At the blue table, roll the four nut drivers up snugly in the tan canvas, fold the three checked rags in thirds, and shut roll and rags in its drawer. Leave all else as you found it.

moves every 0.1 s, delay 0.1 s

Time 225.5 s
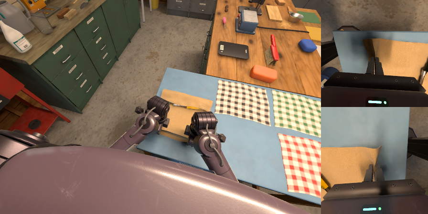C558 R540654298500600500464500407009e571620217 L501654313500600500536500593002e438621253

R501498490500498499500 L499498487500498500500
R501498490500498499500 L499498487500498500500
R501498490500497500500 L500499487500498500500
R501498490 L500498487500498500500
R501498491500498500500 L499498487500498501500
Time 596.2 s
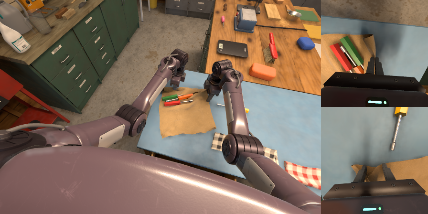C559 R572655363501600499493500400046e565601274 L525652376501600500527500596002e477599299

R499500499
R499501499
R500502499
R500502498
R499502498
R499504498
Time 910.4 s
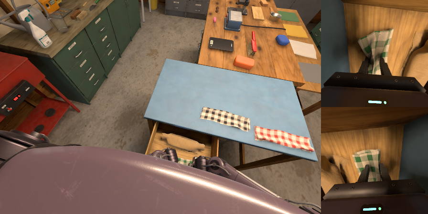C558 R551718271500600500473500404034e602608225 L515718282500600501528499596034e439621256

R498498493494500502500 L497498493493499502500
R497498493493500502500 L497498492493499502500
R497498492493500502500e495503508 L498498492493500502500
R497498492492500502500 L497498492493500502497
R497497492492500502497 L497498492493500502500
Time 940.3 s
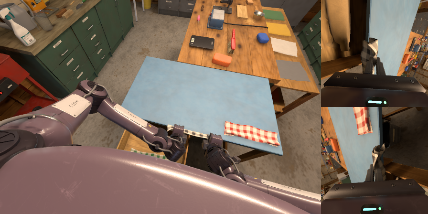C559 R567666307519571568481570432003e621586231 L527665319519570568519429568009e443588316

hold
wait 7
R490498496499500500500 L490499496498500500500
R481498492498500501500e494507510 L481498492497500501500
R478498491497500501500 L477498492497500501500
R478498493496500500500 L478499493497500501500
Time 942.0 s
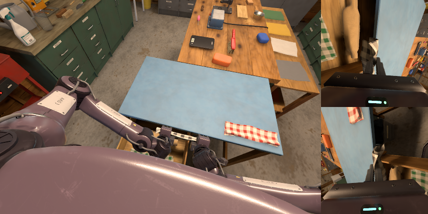C558 R551665303518577562479564426003e614594241 L511665314518576562520435573009e430582317

R472503499498500501500 L471504500
R472502500498500501500 L472503499498499501500
R472503500498500500500 L473503500498500501500
R473503499498500500500 L472504500498500501500
R473502499498500501500 L473503501498500501500
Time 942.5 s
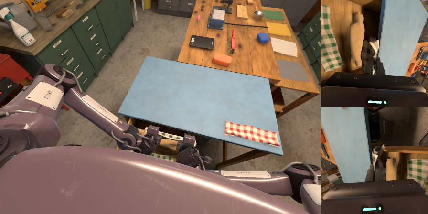C559 R536667304517579559478561424003e602600252 L496667315517579559521439576009e422572319

R473503499498500501500 L474504499498500501500e491484501
R474505499498500501500 L474506498498500500500e477498489
R477509498497500501500 L476510498498500500500e468509480
R480513496 L478513497498500501500e477509483
R485515495498500501500 L485515497e487509488
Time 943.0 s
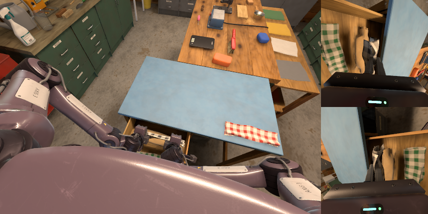C559 R521671304516582555477557421003e590606255 L481670315516582555522442579009e413567315

R491515497 L492517497499500500500e491512489
R496517496 L496517496499500500500e493513490
R497517496499499500500 L497517496499500501500e494514490
R497517496498499501500 L497518496498500501500e495514489
R497518495 L497518495e495513489
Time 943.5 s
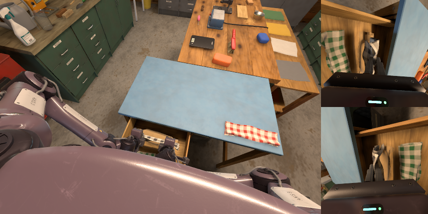C559 R516680303516583553477555420003e584612248 L476680314515583553522444580009e409574310

R498518495499500500500 L498517495499500500500e497514489
R498517496499500500500 L498517495499500500500e498514490
R499518496499500501500 L499518496e498513490
R499518496499500501500 L499518496499500500500e498513489
R498517495499500501500 L498517495498500501500e498512489
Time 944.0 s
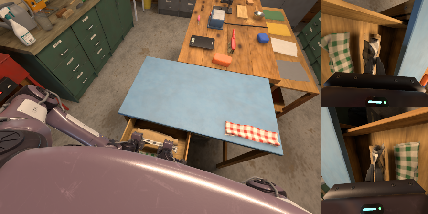C559 R515691301515585551477553418003e581616241 L475691313515585551523447581009e407582304

R498516495499500500500 L498516495e498511489
R499509497499500500500 L499509497
hold
L501500499
R501500499
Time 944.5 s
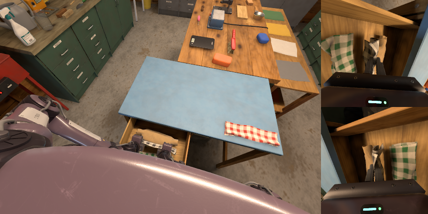C558 R514697300515586549477551417003e578617238 L474697311514586550523448582009e407587300

hold
hold
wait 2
R501499499 L501499499
R502499499 L502499499
hold
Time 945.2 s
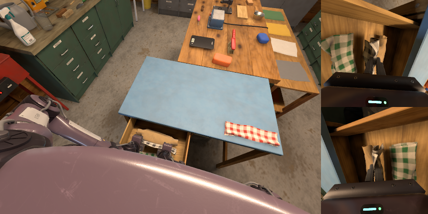C558 R514698300514586549477551417003e578617238 L474698311514586550523448582009e407587300

hold
hold
R500504499 L500504499499500500500
R500509499499500500500 L500509499
R501510498 L501510498499500500500
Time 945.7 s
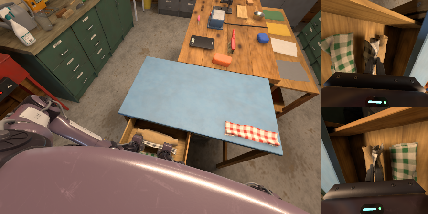C558 R514699300515586549477551417003e578618238 L474699311514586549523449583009e407587300

R500509497499500501500 L501509498
R499509494498500501500 L500508495498500501500
R499507492497500501500 L498507492497500501500
R498506491496500501500 L497506490496500501500
R498506490496500501500 L498506490496500501500
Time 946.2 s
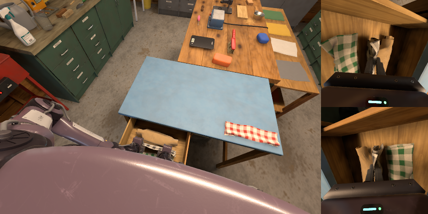C558 R514704298513588545476547415003e576619235 L474704309513588546524453585009e409590299

R498506490497500502500 L498506490497500501500
R498506489497500502500 L498506489496500501500
R498506489496500501500 L498505489495500502500
R498506489495500501500 L498505490495500502500
R498505489494500502500 L498506490495500502500
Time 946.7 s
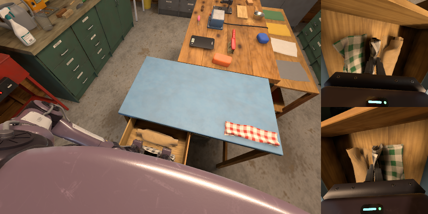C558 R512707293511591539475541412003e575619231 L473707304512591539525459588009e408590298

R498505490494500502500 L497506489494500502500
R498505489494500502500 L498505488494500501500
R498505490495500502500 L498504490495500501500
R499503493497500501500 L498502493497500501500
L500500497
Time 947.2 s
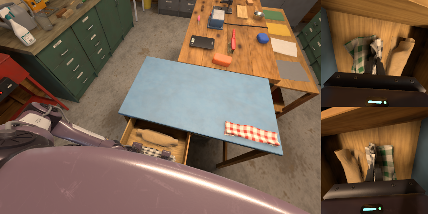C558 R511711287508596528474530408003e573620226 L471711299509595529526470592009e408591296

L501500499
hold
hold
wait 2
R499501496497500501500 L500501496497500501500
R498504493495500501500 L499503493495500502500
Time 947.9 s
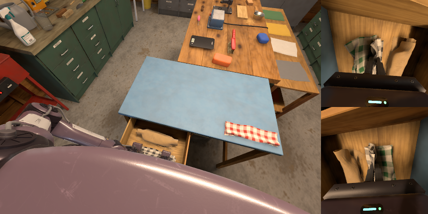C558 R511711287508596528474529408003e573620226 L471711298509596528526470592009e408591296

R499505492494500501500 L498504492494500502500
R499504493494500502500 L499505492494500502500
R498504493494500502500 L499505493494500502500
R499505494495500502500 L499504494495500501500
R500505495495500501500 L499504495495500501500
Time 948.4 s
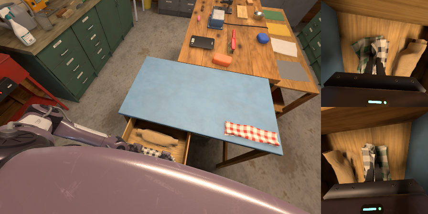C558 R510714284505598517473518405003e569621222 L470714295505598518527482595009e408593296

R500505495496500501500 L499505495495500502500
R499505496496501502500 L500505496496500502500
R500505496496500501500 L500505496496500501500e506502504
R500503497 L499503497
R500500498499500500500
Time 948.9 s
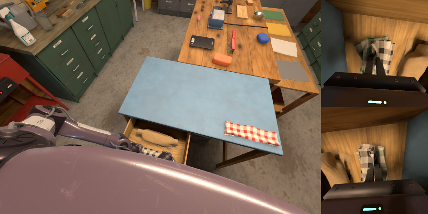C558 R509717282503600509473509404003e566621221 L469717293503600509527491596009e411594296

hold
L501499499
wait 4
L501500499
hold
hold
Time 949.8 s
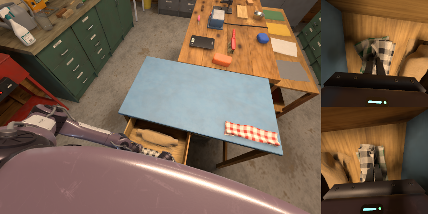C558 R509717281503600508473508404003e565621221 L469717293503600508527491596009e411594297

hold
R501500499500500501515 L501499500500500500510
hold
hold
hold
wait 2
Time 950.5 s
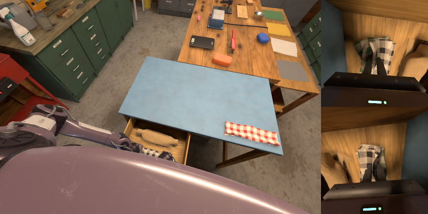C558 R509717281502600508473508404018e565621220 L469717293503600508527491596019e411594297

R499499498499500500508 L500499497498500501507
R499498496495500501500 L499498495495501502500
R499498495493500503505 L499498494493501502505
R499498493492500503500 L498497494492500503500
R499497492492501503503 L498497493491500503503
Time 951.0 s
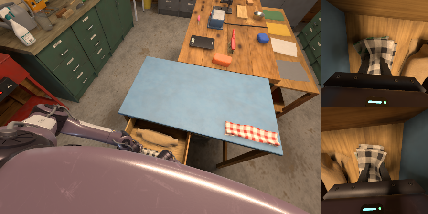C558 R509716280500600502473502404031e563621219 L469716291501600502528498596031e412594297

R499497493492500503500 L499497493492500502500
R499498492492500502500 L498497492492500503500
R499498491492500502500 L498497491491500503500
R498498491492500502500 L499498491491500502500
R498498492492500502500 L498499492492500502500
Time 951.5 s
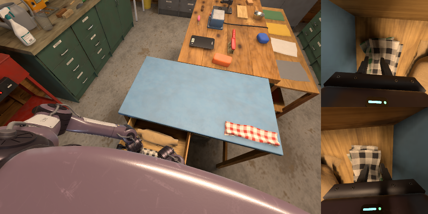C558 R508715276495599486473485405034e556621217 L468715287496599485527516595034e415595298

R498498492492500502497 L498498491492500503500
R499498492492500502500 L498498492492500503500
R500495495 L500494495496500501497
R501489500502500500500 L502489500502500499500
R502486503506500499500 L502486504506500499496
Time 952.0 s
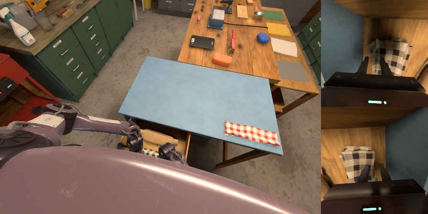C559 R506714272492596472473471408031e550621217 L467714284492596472526529592034e417596299

R502486505507500498500 L502485505507500499500
R503486506507500498500 L502486507507500498500
R503487509507500498500 L503487509508500498500
R504489511508500498500 L504489510508500498500
R505490513509500498500 L505490512508500497500
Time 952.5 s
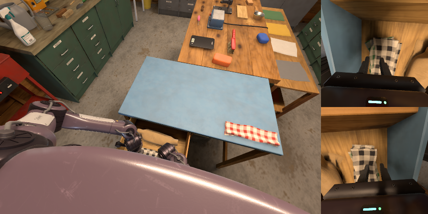C558 R508706276495599485473484405031e557621214 L468706288495599485527516595030e411592299

R505491514509500498500 L504490514509500497500
R504491514508500498500 L504491514509500498500
R505491514508500497500 L505491514509500498500
R505491513509500497500 L505491514509500498500
R504493510507500498500 L504493510506500498500
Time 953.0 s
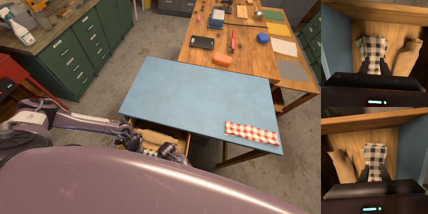C558 R510701284500600501472501404031e566621217 L470701296500600501528499596030e406588299

L502496504
R501499500 L500499500501500500500
hold
hold
hold
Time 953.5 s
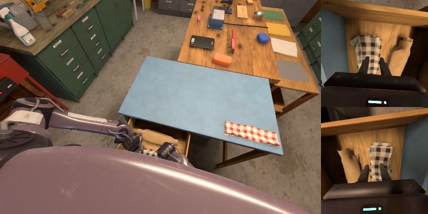C558 R511699287502600507472507404031e569621219 L471699299502600507527493596030e405587298

R508486504502500500496 L508486504502500500497e501495506
R515472509503500500494 L515472509503500499500
R518468510503500499500 L517467510503500499500
R518469509503500499500 L517468510503500500500
R517469510503500499494 L517469510503500500500
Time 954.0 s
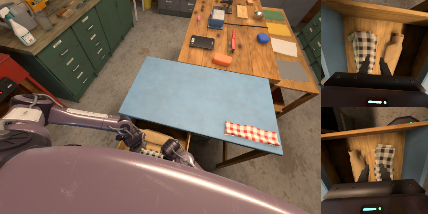C558 R516690291502599510472511404029e573620217 L476690302503599510527489596030e405584300

R518470511503500499495 L518470511503500499500
R520473514503500499500 L520473514503500499500
R522476516503500499500 L522476516503500500492
R525480520501500499500 L526479520501500500500
R529484523498500500500 L529483523498500501500e530501520
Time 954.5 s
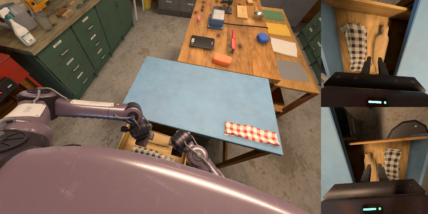C558 R527674298504599516473517405020e576619215 L486674310505599516527483595019e411584306

R530488526497500501500 L529489526497500501500e533500520
R530493527498500501496 L530493527498500501497e533499518
R530495527498500500500 L529494527498500501500e534493519
R530494526498500500495 L530494527498500501500e535486520
R530494527498500500500 L530495526497500501500e535485518
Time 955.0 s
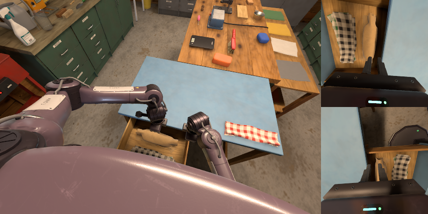C559 R543668313503599512473512405020e562621219 L503668324503599512527488595016e428583316

R529495527498500500500 L530495526e536484515
R529495527498500501500 L528494527498500500500e535487511
R527495524498500501500 L526494525498500500497
R515497514 L516496514499500500500
R504498504
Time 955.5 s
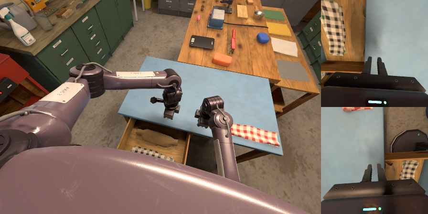C559 R559666328501600507473507404015e557621234 L518666339502600507527493596016e447576322

hold
L498499498
hold
hold
hold
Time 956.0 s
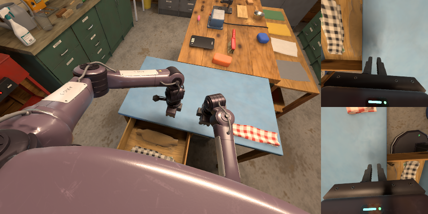C559 R560666329501600507473507404015e558620235 L520665341502600507528493596013e449576323

hold
R500499498
hold
hold
L499499499
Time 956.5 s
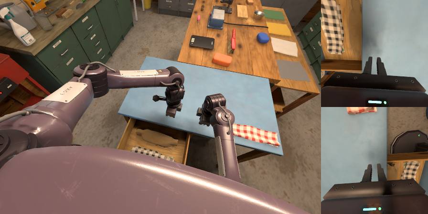C559 R560666329501600507473507404015e557620235 L520665340502600507528493596013e449576323

L498500499
hold
hold
hold
B500498500
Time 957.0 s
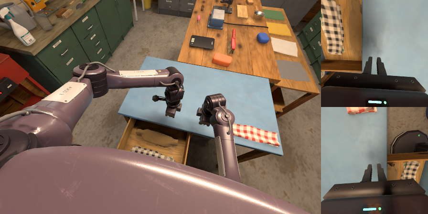C559 R560666329501600507473507404015e558620235 L519666340502600507528493596013e448576322

B501492500
B502484500
B503475500
B503466500
B504459500
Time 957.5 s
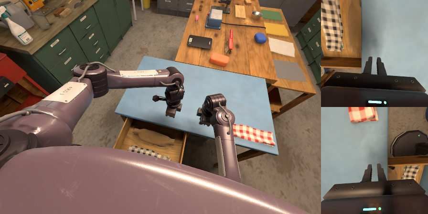C559 R561666329502600507473507404015e557620235 L520666340503600507528493596013e449576322

B505453500
B506449500
B506445500
B507442501
B507439501
